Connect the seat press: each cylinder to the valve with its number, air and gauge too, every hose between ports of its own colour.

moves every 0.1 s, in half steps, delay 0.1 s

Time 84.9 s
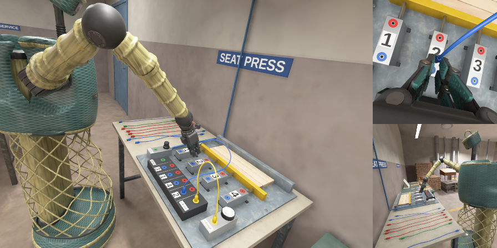C522 R522631467536590523552501415012e436493396

hold
R498498502500500500500
hold
hold
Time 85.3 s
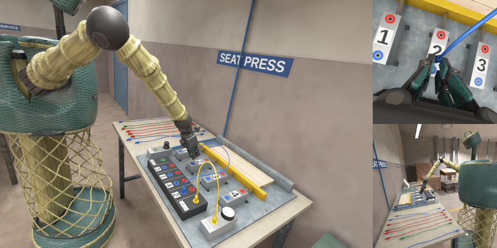C522 R522633467536590523552501415012e438494399

hold
R500498500
hold
hold
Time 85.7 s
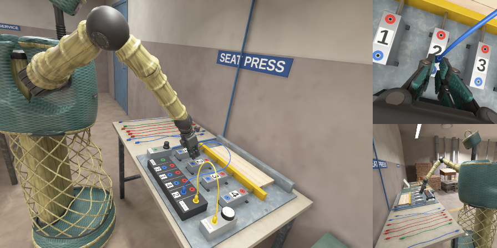C522 R522633467536590523552501415012e438494398

hold
hold
hold
hold
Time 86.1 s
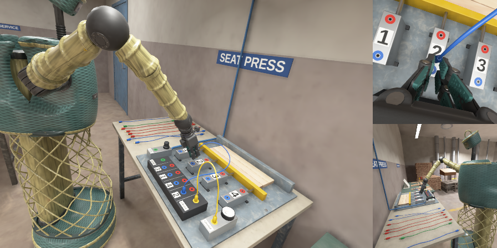C522 R522633467536590523552501415012e438494398

R490506497
R481512491
R475518488
R475522488
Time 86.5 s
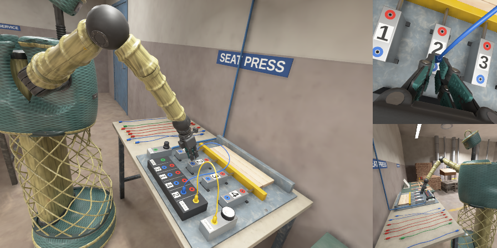C522 R520635465536590523552501415012e438494399

R485522492
R494522497
R498520500
R500514500
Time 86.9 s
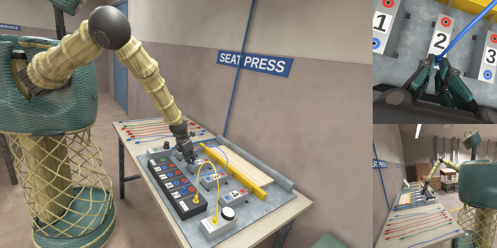C522 R517640464536590523552501415012e439494400

R500508500
R498508502
R498506502498500500500
hold
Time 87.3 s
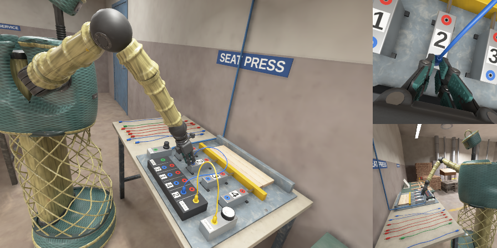C522 R517642464537590523552500415012e440495400

hold
hold
hold
R498514500
R498522500
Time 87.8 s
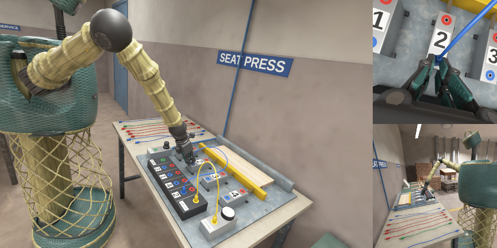C522 R517642464537590523552500415012e440495400

R498528500
R498530500
R496534497
R496538497
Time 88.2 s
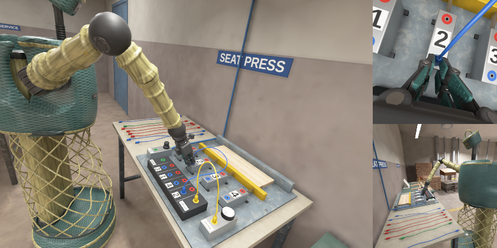C522 R517643464539589523552500415012e440499398

R496538497
R496536497497500508500
R498524500
R498508500
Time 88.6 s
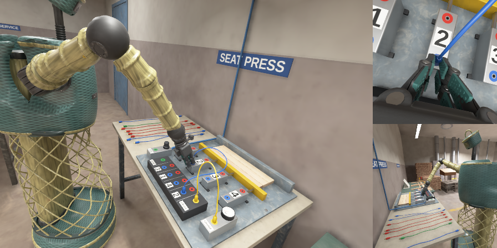C522 R517645464539589525553500415012e440501396

R500498502
R500490502
R500488502
hold
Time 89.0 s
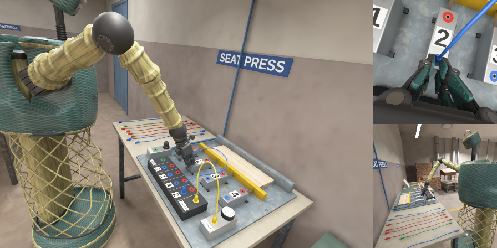C522 R517645464536590523553501415012e441497401

hold
R498498500500500500500
hold
hold
